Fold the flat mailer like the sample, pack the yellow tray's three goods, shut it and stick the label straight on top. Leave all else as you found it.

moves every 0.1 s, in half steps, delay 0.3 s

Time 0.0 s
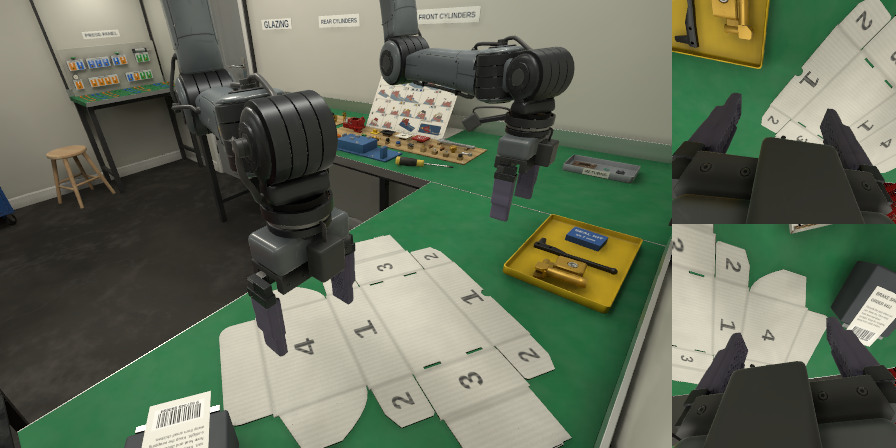C530 R490576327500600500431500428094e446528406 L574578393500600500431500427094e537525476

hold
B500496500
B500485500
B500471500
B499458499
B499449499
B499443500
B499441500
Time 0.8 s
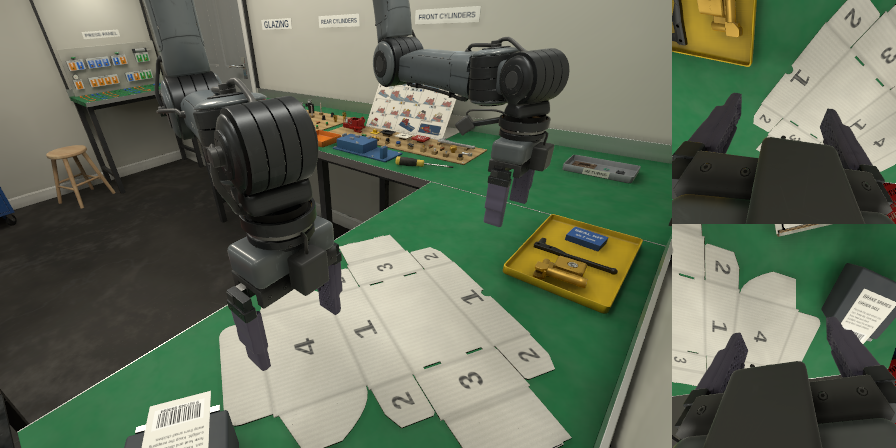C530 R484576320500600500431500428094e441528401 L568578387500600500431500427094e533525471

B499443499
B500449499
B500458500
B500469500
B500483500
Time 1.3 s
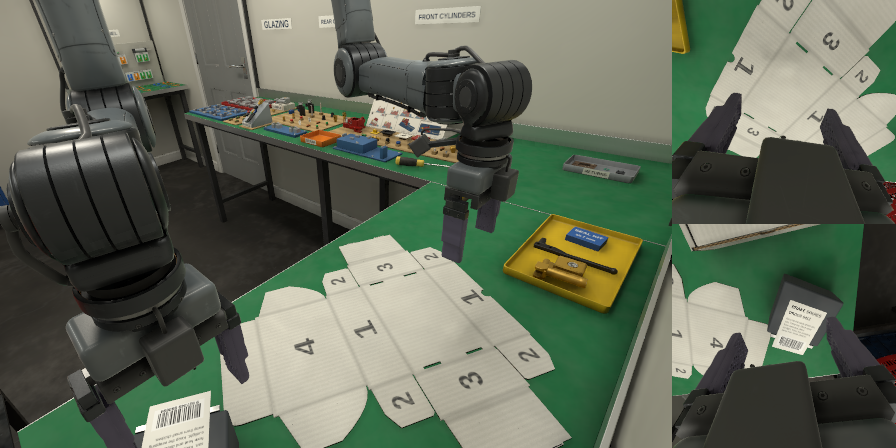C530 R461576298500600500431500428094e419528379 L545578364500600500431500428094e511525449

hold
hold
hold
hold
hold
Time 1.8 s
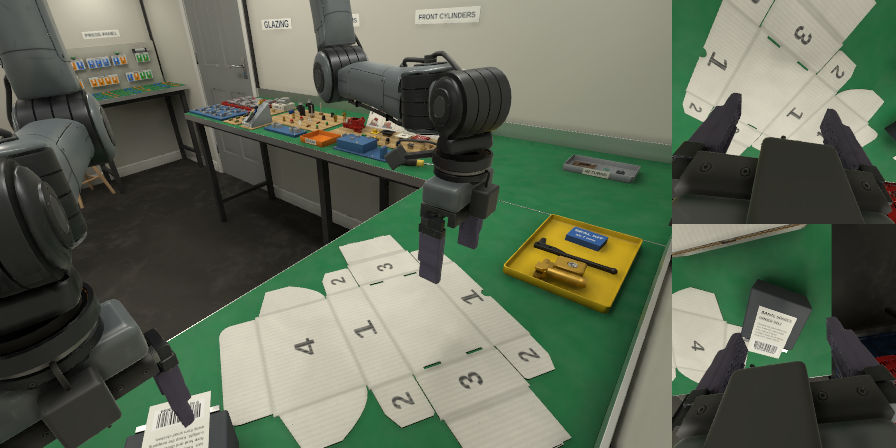C530 R453576290500600500431500428094e409528369 L537578356500600500431500428094e501525439

hold
hold
hold
Re515500504
hold
Re521498502
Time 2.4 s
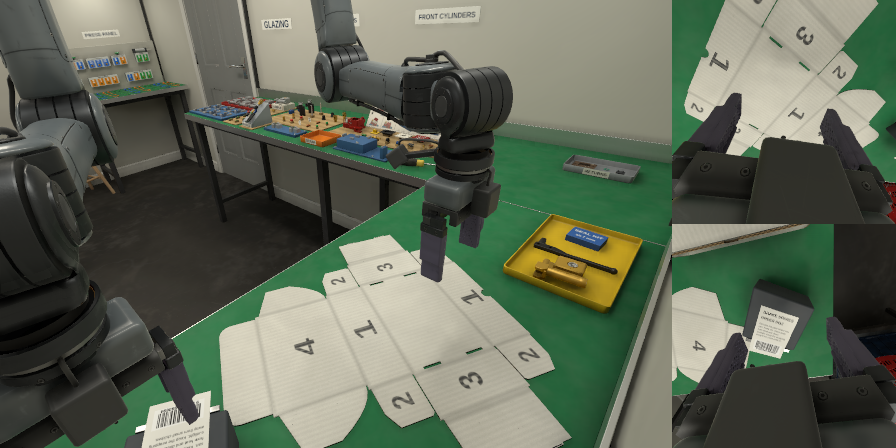C530 R453576290500600500431500428094e410528369 L537578356500600500431500428094e501525439

Re526498502
Re524498500
R500500500500500500460e520498498 L500500500500500500460
R509512513500500500460e507500503 L505504507500502500460
R523532533500500500460 L513510518500504500460
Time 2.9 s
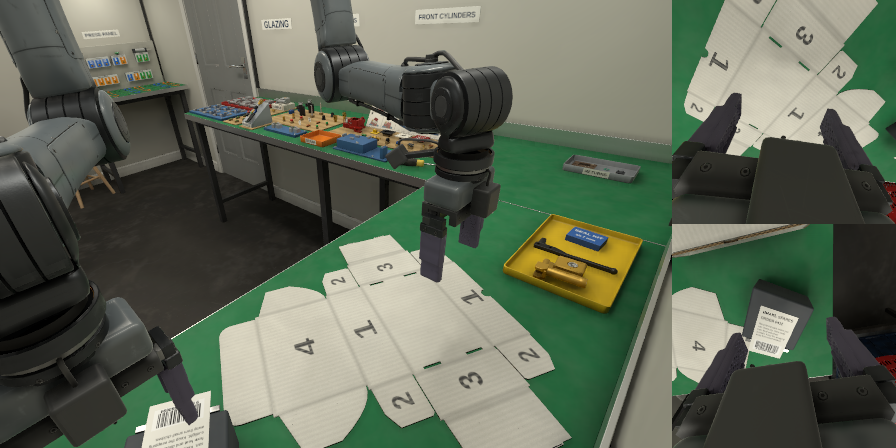C530 R453576290500600500431500428094e414528370 L537578356500600500431500428094e501525439

R539550553 L522518531502508499500
R551562567500500500460 L528522537502510499460
R558562576500500500460 L531522537499510498460
R562556581502500499460 L531524541499512498460
R567544590506506491460 L533526543502512499460
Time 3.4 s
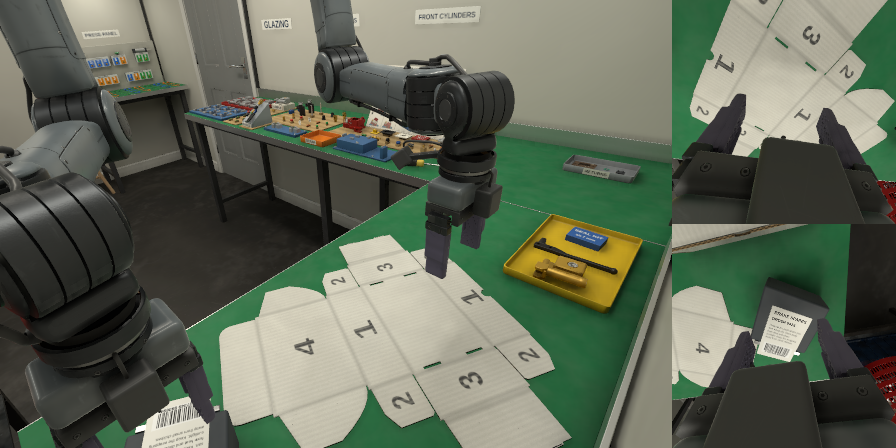C530 R458583296500600500431500428067e413528371 L540580360500600501428501430077e501526441

R572532593510516483467 L533526543502512499461
R576522595512522479500 L531526544502512499500
R576516595514522478500 L533526543502512499500
R578514594514522475500e514494549 L534524542499512498500
R576514595514524475500 L533524543499512498500
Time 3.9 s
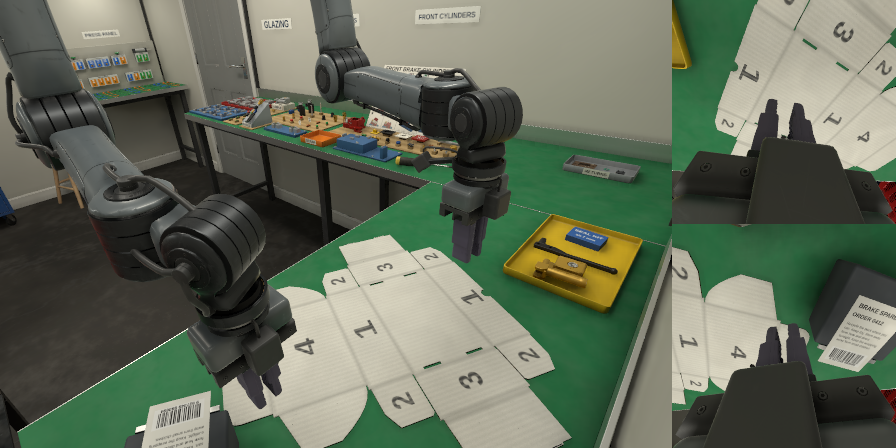C530 R476596320505600503427506432004e406528375 L549587371501600501421501439010e502527448

R574512595514522478500 L531526544502512499500
R578512594514522478500e508494533 L533526543502512499500
R580512593516524477500e501496516 L534526542500510497500
R575512594516522477500e497498507 L531526541500510497500
R571518592510516483500e504500495 L529530541502512499500
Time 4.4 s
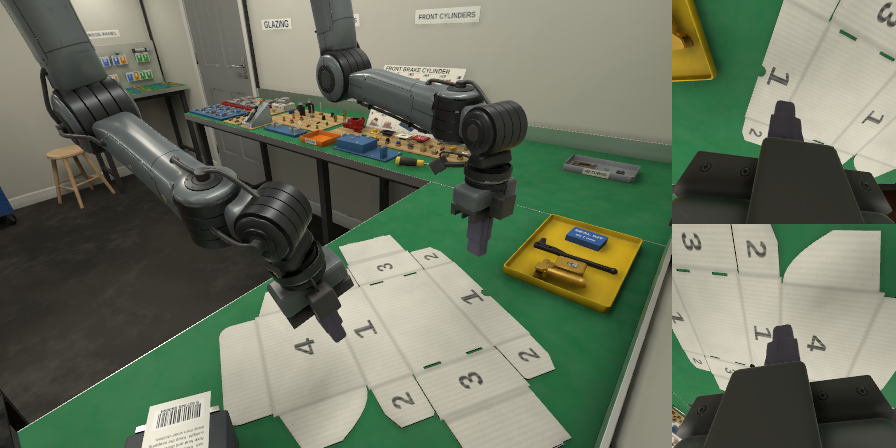C530 R497601346528595513418531452000e410526388 L558594383502600501414503448000e503527454

R569528588505510489500e520502486 L528534537500512500500
R556544573e531502474 L525538532500512500500
R538560551e541502474 L516540523502510499500
R520562525e539500475 L511540512500508497500
R508552511502500499500e530500469 L507536507499508498500
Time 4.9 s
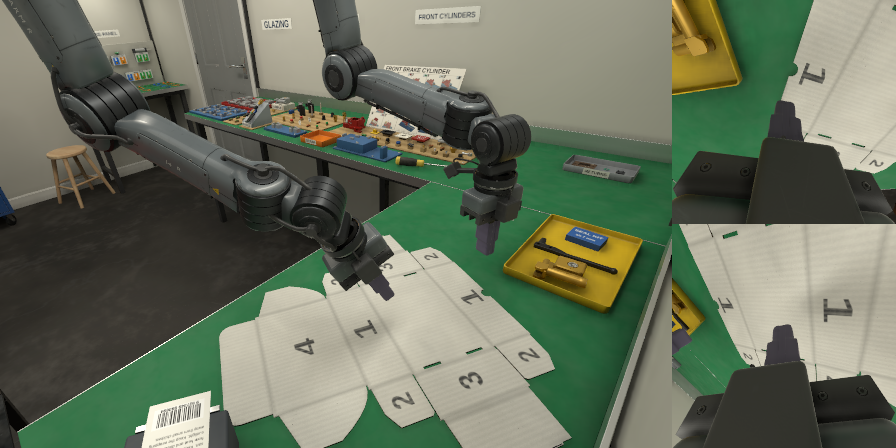C530 R517605370546587516418548470000e413526388 L565602394504600502410504457000e506527458

R501536502e519500475 L502530503500506500500
R499522498e511500488 L500522500500504500500
R500514500 L500514500
R500514500
R500514500
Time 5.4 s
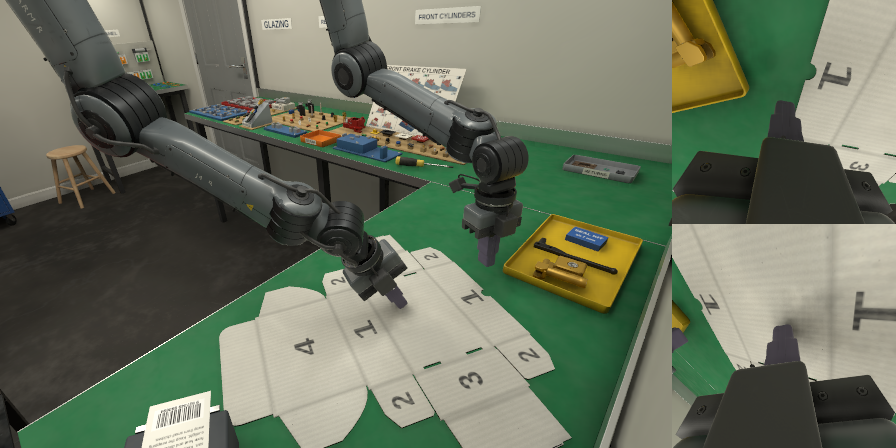C530 R524620380547587517418550472000e421526381 L569613398505600502406505466000e511526460

hold
hold
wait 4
R500514500 L500518500502502499500
R500516500 L498536501
L500536500500502500500
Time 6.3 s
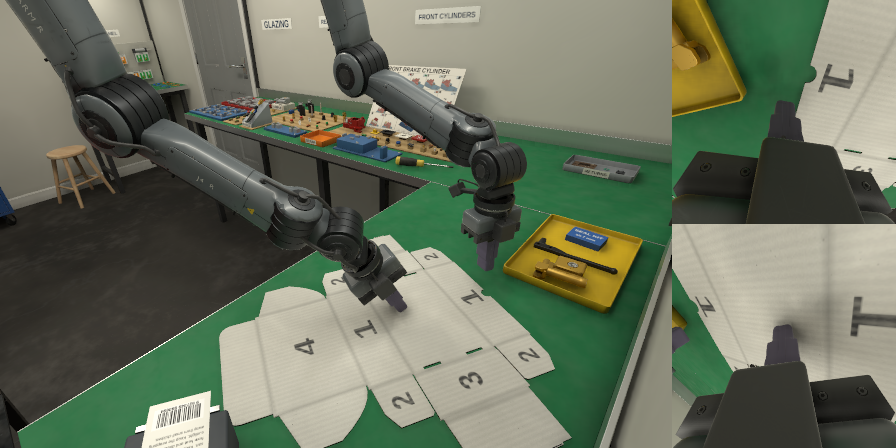C530 R524622380548586517418550472000e422526380 L569615398505600501406505466000e511526459

L500528500
L491516497
L481504494
L484496494
L491492497
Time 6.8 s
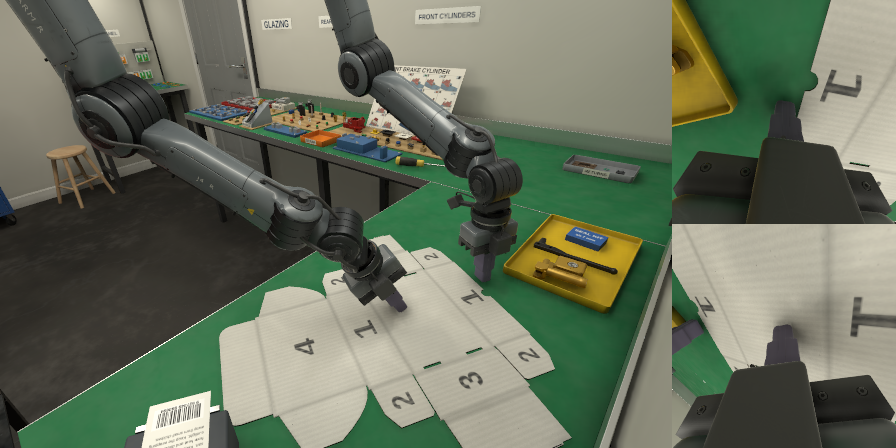C530 R524622380548586517418551472000e422526380 L568622398505600502405505468000e514525457

L491486497
L489478495
L487472495
L484470494
L483470493
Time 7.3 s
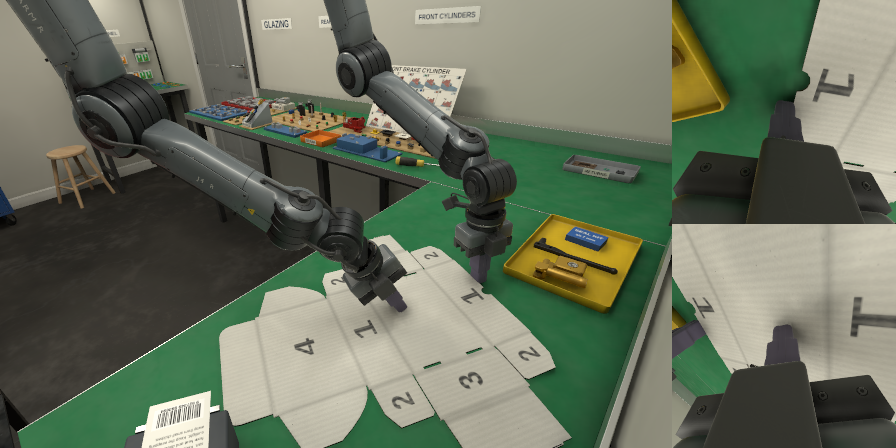C530 R524622380547586517418550472000e422526380 L566621397506600502406506468000e512526458

L481470494
L477472492
L480476492498502504500
L502484499495502518500
L523500508490500531500
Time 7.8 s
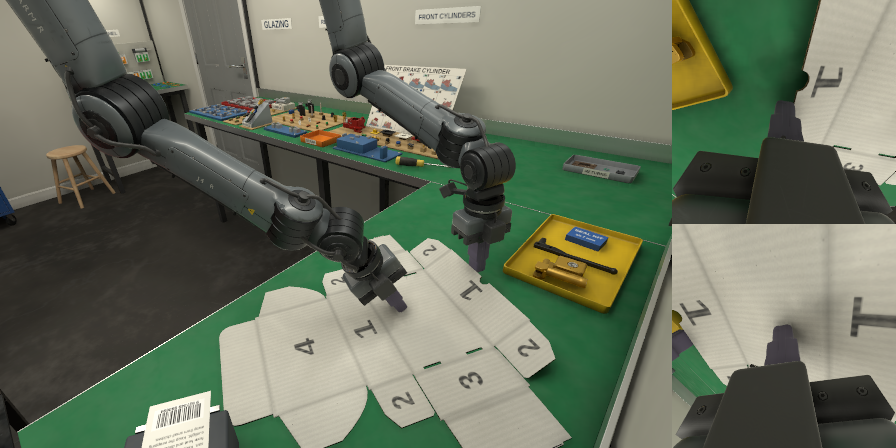C530 R524622380547586517418550472000e422526380 L564614397506600502406506468000e509526461

L537526511488500532500
L534552513491500526500
L520554508493500525500
L500544503491500526500
L480512492494500516500
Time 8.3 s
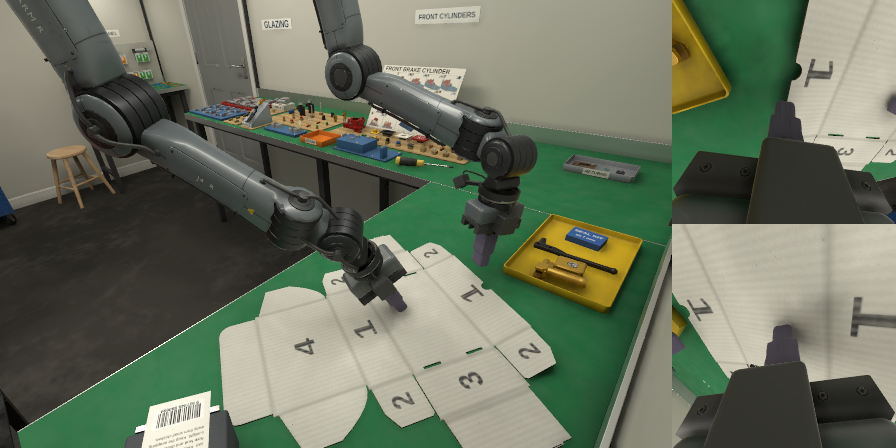C530 R524622380548586517419551472000e422526380 L566613397488599496406487469000e509526451

L469484490499500506500
L464466491
L463458489
L452462487
L443470484
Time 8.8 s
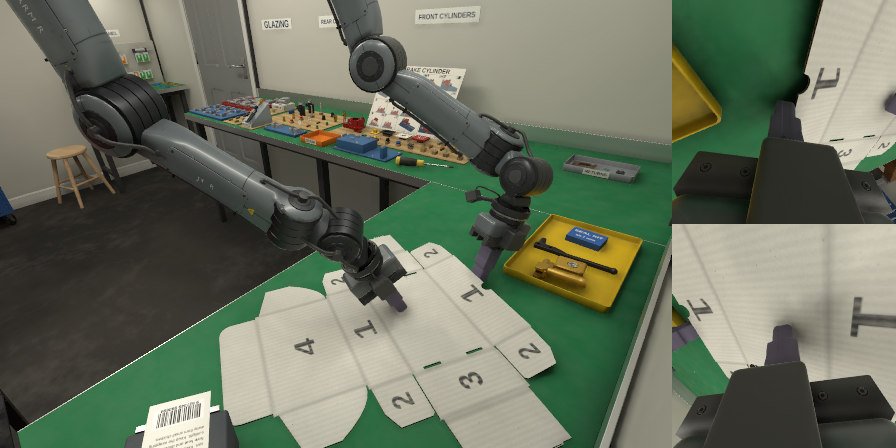C530 R524622380548586517418550472000e422526380 L566620397471595490410469470000e518522444

L435482480
L432492479
L437500480
L439512482
L441526482
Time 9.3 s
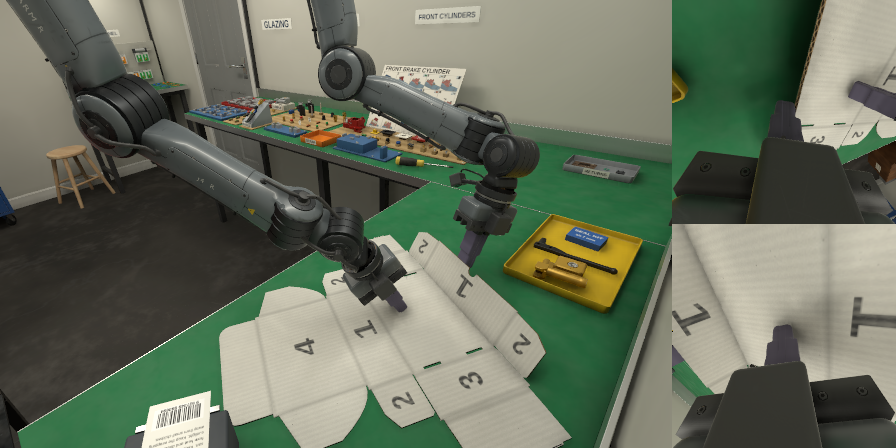C530 R524622380547586517418550472000e422526380 L554609393472595491410470469000e502526444

L449536487
L462540490500500503500
L472538495499500506500
L482532498499500506500
L484528499
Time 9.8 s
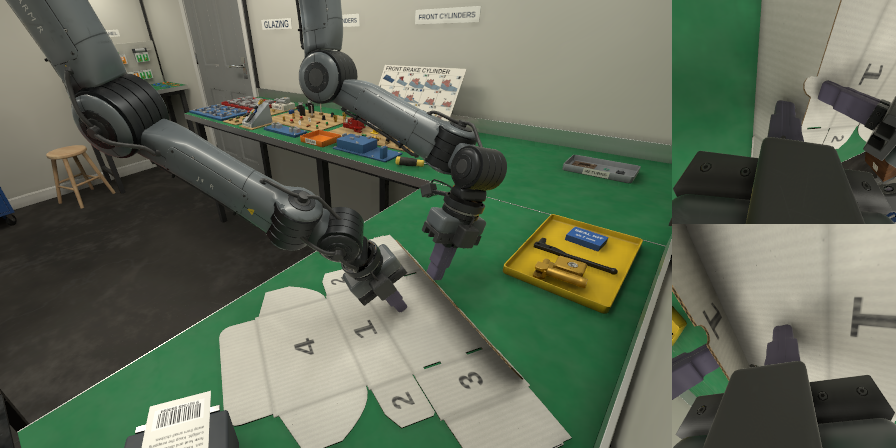C530 R524622380548586517419550472000e422526380 L540612388471595490410470470000e494527446

L486528500
hold
L488526501
L488528501
hold
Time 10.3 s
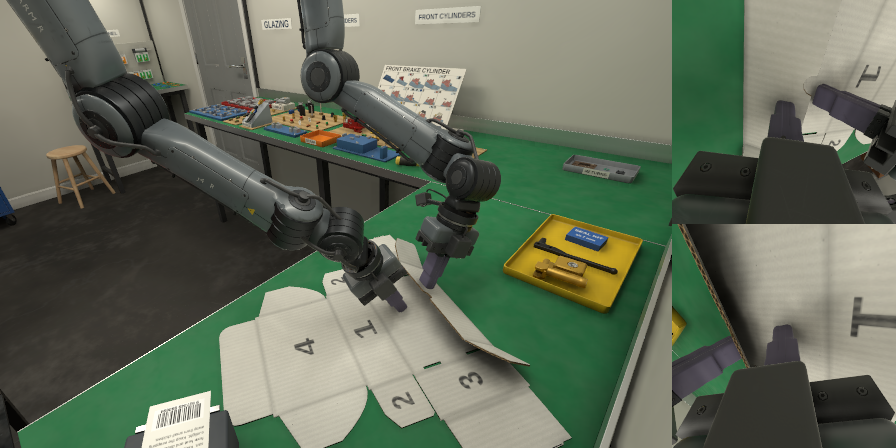C530 R524622380547586517418550472000e422526380 L537616387468594489411466470000e495526445

L490526502
hold
hold
hold
hold
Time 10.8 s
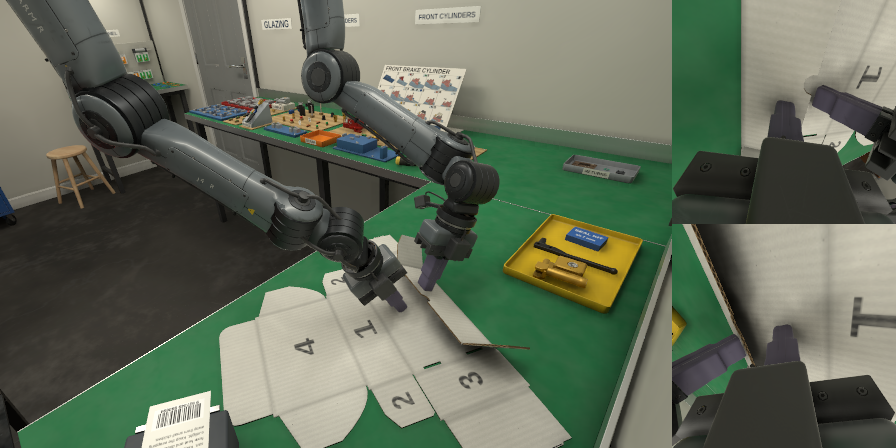C530 R524622380547586517418550472000e422526380 L536617387467594489411466471000e496527445

hold
hold
hold
hold
hold
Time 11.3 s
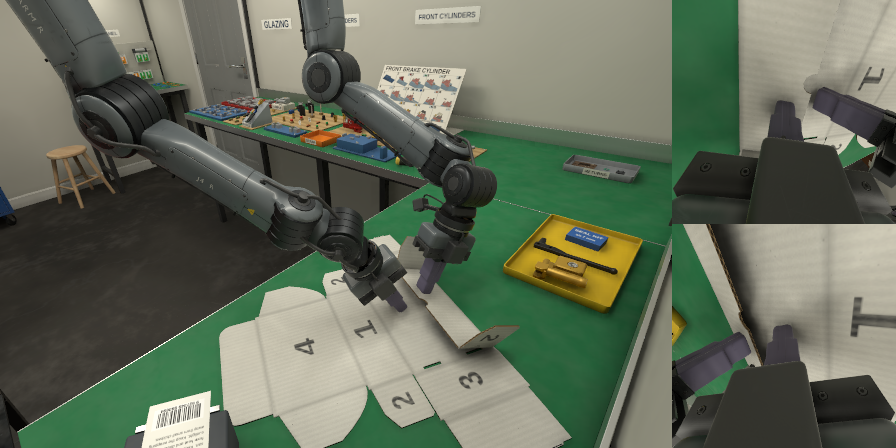C530 R524622380547586517418550472000e422526380 L536618386468594489411466470000e496527445

L498508504
L507490507504500495500
L518470512505500487540
L528456515508498477500
L532448514509500472500
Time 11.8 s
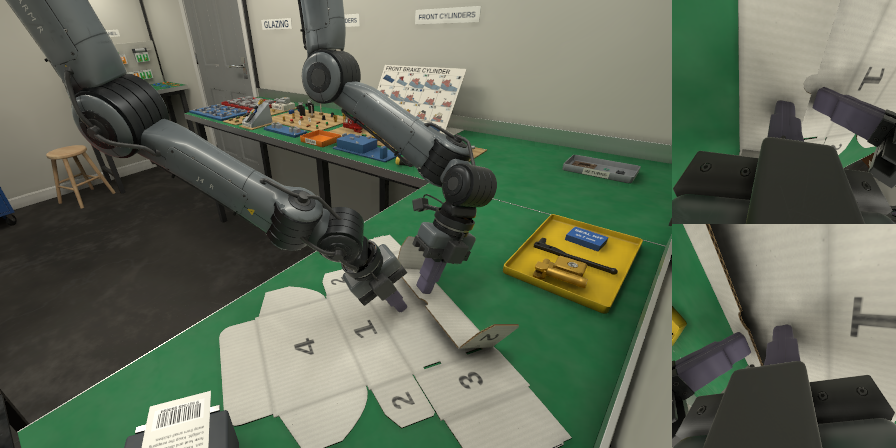C530 R524622380548586517418550472000e422526380 L536618387468594489411466470000e496527445

L534446513511500470500
L534452510511500470500
L527478508507500478500
L516508506504500488500
L507528503503500493500
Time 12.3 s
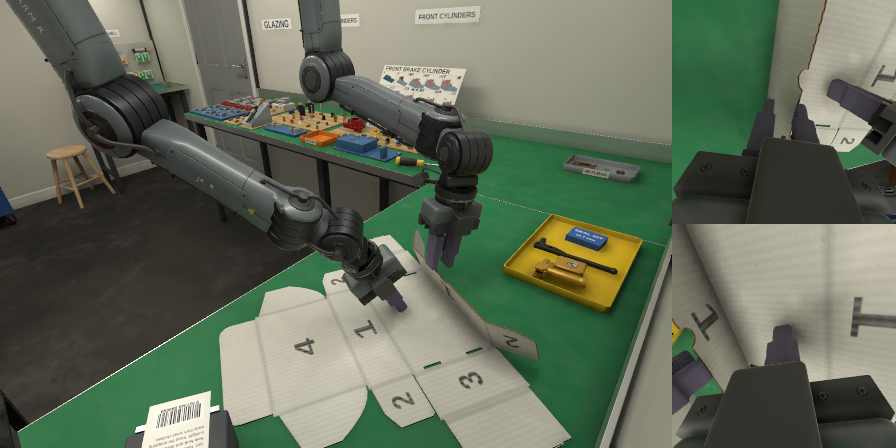C530 R524622380548586517419551471000e422526380 L543606390488599496406488468023e493528456

R497510500498500501540 L501534502500500497460
R485488496 L498522501
R468458488
R456428482
R455422485
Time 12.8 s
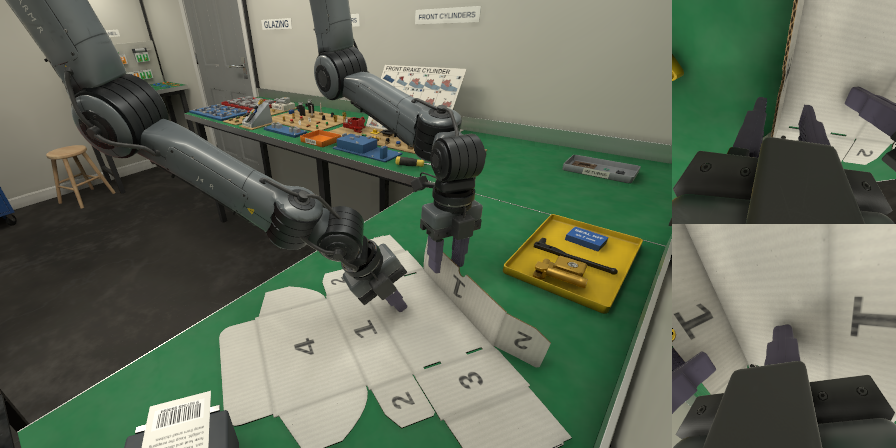C530 R524621380548586517419550471000e422526380 L547608391501600501405501468040e500528463

R472450491
hold
hold
hold
R500500500
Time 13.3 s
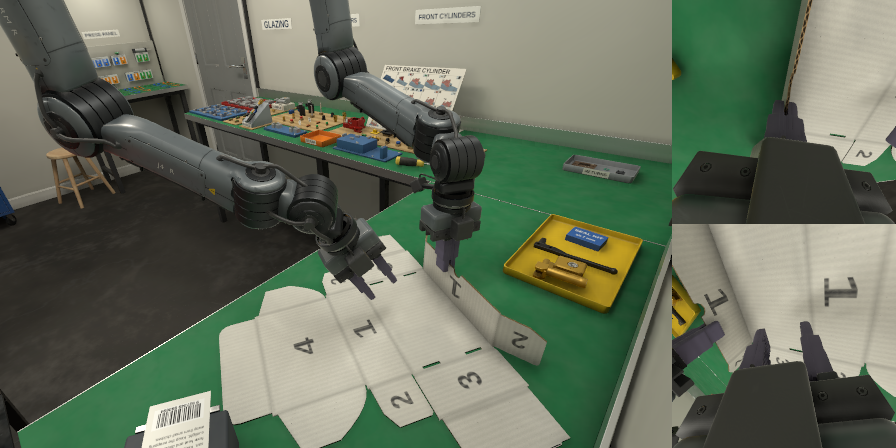C530 R515606376547587516418550471040e407527385 L547608391500600500405500468003e500528463

hold
hold
hold
L500502500
R501502502 L500504500
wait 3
R487498485501508502500 L489504522500492500500
R472496471502516506500 L476504549500482500500
R458496464503522508500 L459504570500472500500
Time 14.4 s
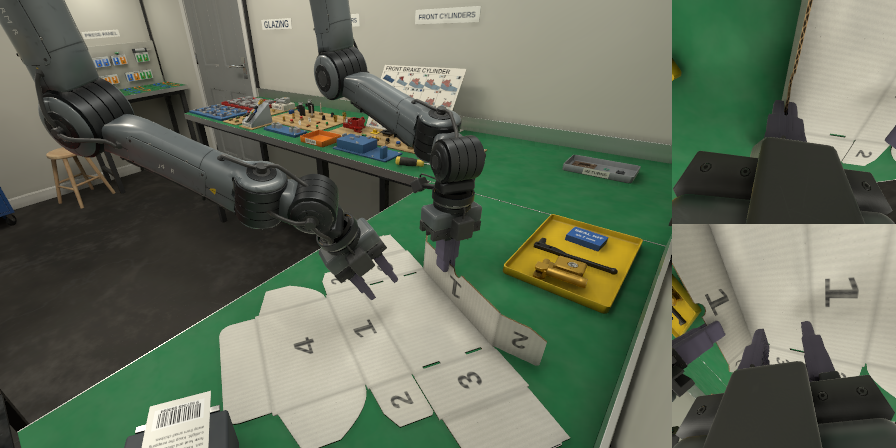C530 R515606377547587516418550471040e407527385 L547608391500600500405500468003e500528463

R454494454502526510500 L451504576500466500500
R451492447502528510500e470496506 L443504572500460500500
R449492445502530510500e472496505 L434504566500456500500
R448494446502530510500 L424504555500454500500
R450492449502528510500 L418504547500452500500
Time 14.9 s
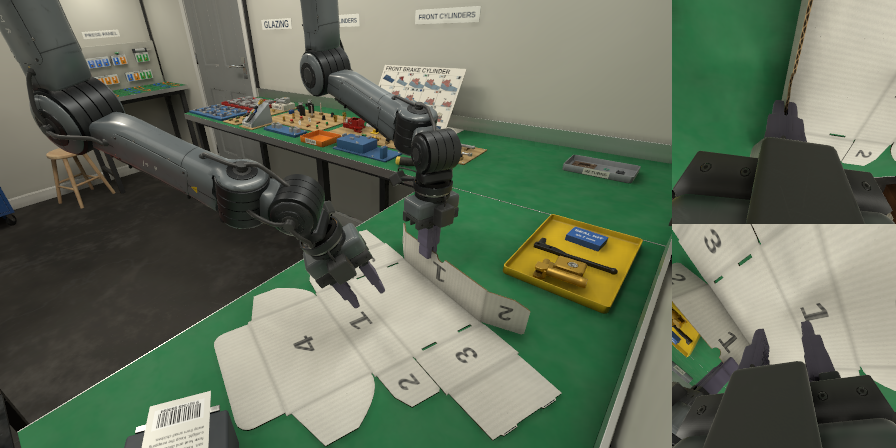C530 R507605368544589511412546485040e401526388 L539608404500600500413500450003e490527474

R445492453502530510500 L415504540500450500500
R438492460502530510500 L412504532500448500500
R431492475502528510500 L412504525500448500500
R430490490502528510500 L414504516498450501500
R427492504502530510500 L416504505497450500500
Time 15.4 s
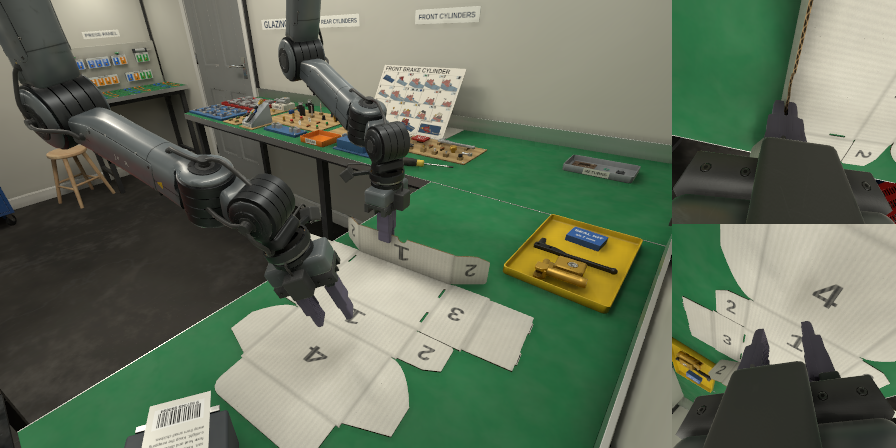C530 R493603354537593502408537513040e395525391 L519608418500600501444501417003e476520491

R428492516502530510500 L419504496499448498500
R429492518501530512500e444480507 L427504483500448500500
R429492518501528512500e446480503 L431506470500450500500
R429492518502528510500e451478507 L438506463499450498500
R429492520502530510500 L443506457497448500500
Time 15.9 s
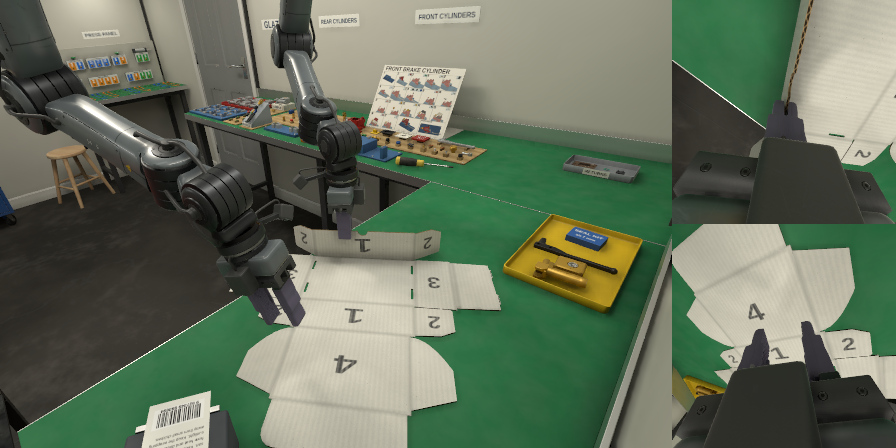C530 R474600353528596495412527539040e383520398 L497608422500600501490501400003e470515498

R429492520502530510500 L445506448498448501500
R429492518502528510500 L447506442498448501500e461508437
R429492518502528510500 L449506438498448501500
R428492519502528510500 L452506438498452501500
R432492518502528510500e469476507 L459506445498460501500e471500447
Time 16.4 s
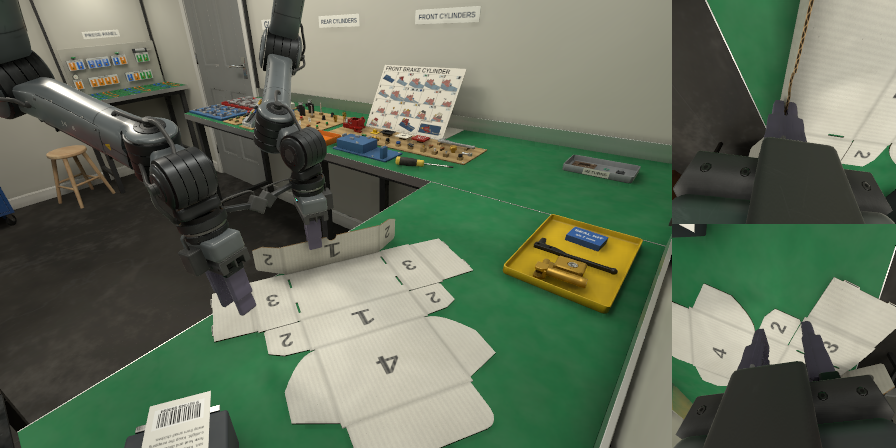C530 R454598358516598491425518563040e370513400 L481608413501600501537501407003e464518488

R438492516502526510500 L471506459497472502538e493502469
R448494517501522509500 L487506478497484502500e498502487
R460496513502518506500 L492506489e495498496
R484500511502514506500 Le493496500
R506504515502510506500 L500500497
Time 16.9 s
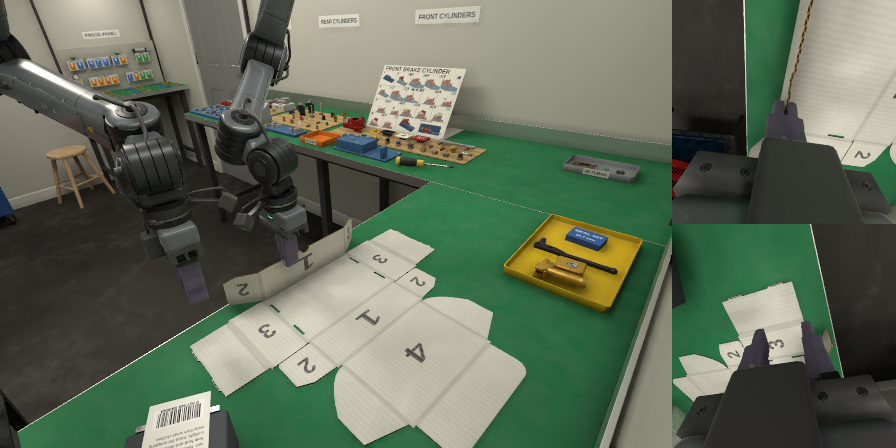C530 R435595364504600491443510582040e361506404 L470608399501600502570500428003e457519473

R511504512501506502500 Le525510512
R503500505500502500500 Le555520520
Le564520521
Le561516518
Le559512515
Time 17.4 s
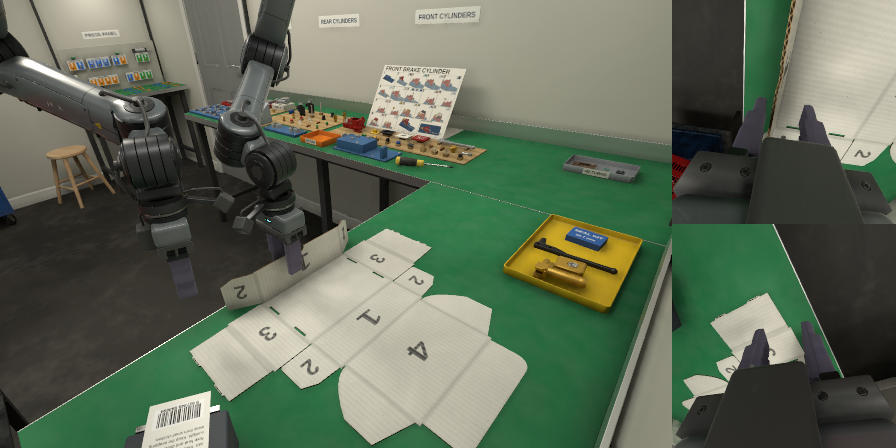C530 R432595367498600492453506588040e361506404 L469609398500600500572500430041e459520473

R500502500 Le555510513
R507504507500506503500 L500478500500500500500e561508511
R517506517501512504500 L501446502e571508504
R524508524502514506500 L519440523502490499500e572504513
R522510528502514506500 L535452551504476499500
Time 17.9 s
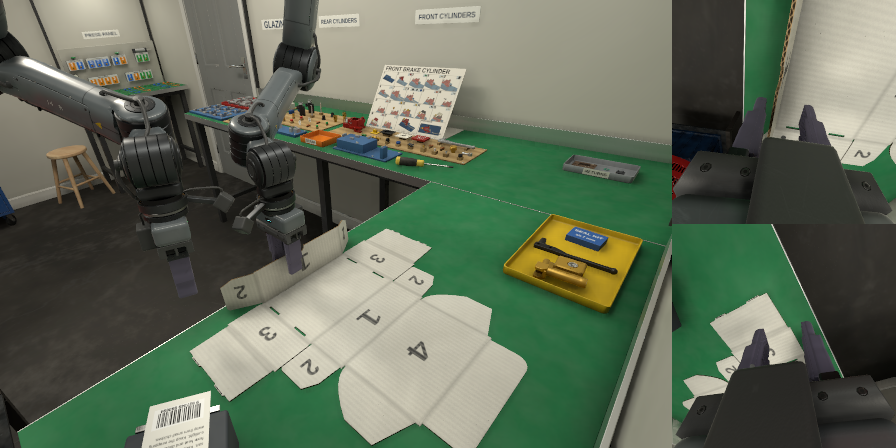C530 R432595368498600492453506588040e361506404 L469609398500600500572500430041e476525478

R516520530501516512500 L545464568503466498500
R516524530499516513500 L558480576503464498500
R522514524500514510500 L565496589506464498500
R519510523501514509500 L561502591506462498500
R517508520500514507500e549508524 L558504584507464495500
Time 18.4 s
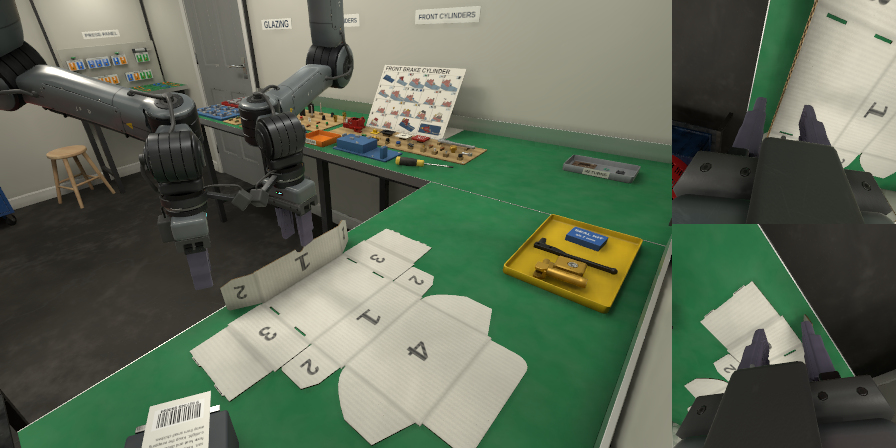C530 R437596374495600495465503594040e369512403 L476597408503600505582501443041e496525483

R514506520501512504500e543500533 L557504578507466495500e450466557
R513504515501508504500e535498529 L546510563507472495500e439474538
R508504511501506504500e530498525 L531518544505480497500e437482515
R506502505501504502500e519498516 L515516521503488498500
R502500503500502500500 L506508508
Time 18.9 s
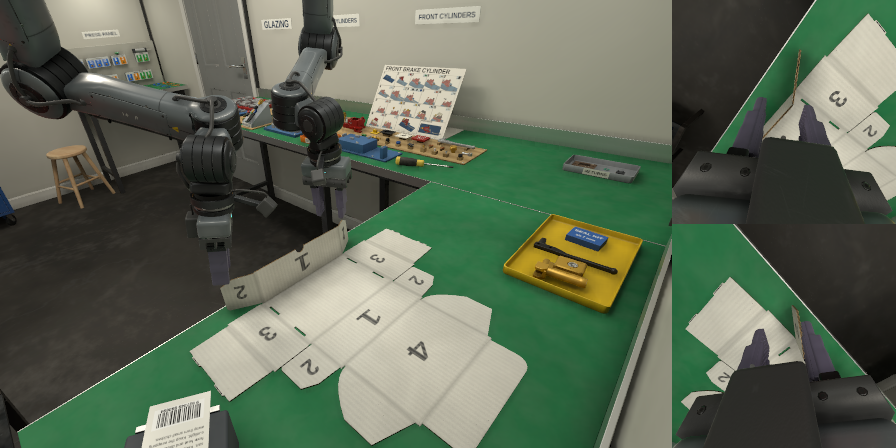C530 R442599380488599496477501597040e382516407 L492597429502599511596501471041e486516503

R500500500
hold
hold
hold
R493522507500502500500 L503522505498502501500
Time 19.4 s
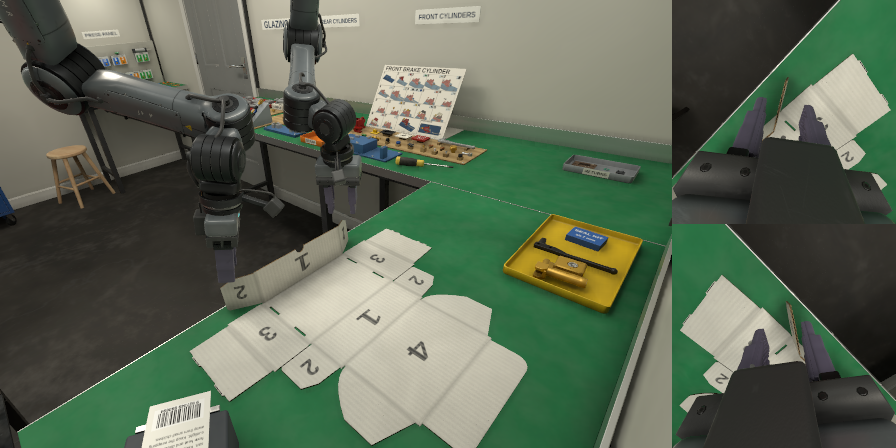C530 R444600382486599497480500598040e386516410 L498600438502599514599500484041e477514505

R489542515500504500500 L505542511
R486546512500504500500 L498546514500502500500
R496538505502502499460 L503538508499504498460
R500520500 L504520502
hold
L500500500
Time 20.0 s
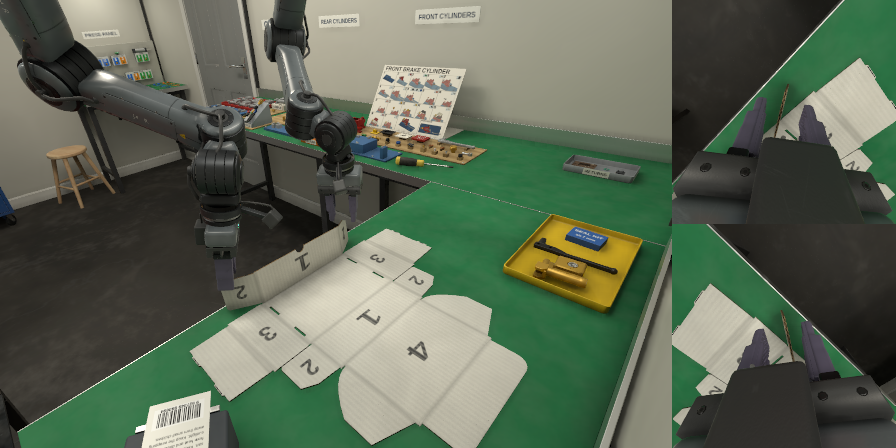C530 R442606384486599497482500598040e385514412 L498606439502599514599501483041e466512501

hold
hold
hold
hold
R496504498500498500500 L504500502500502500500
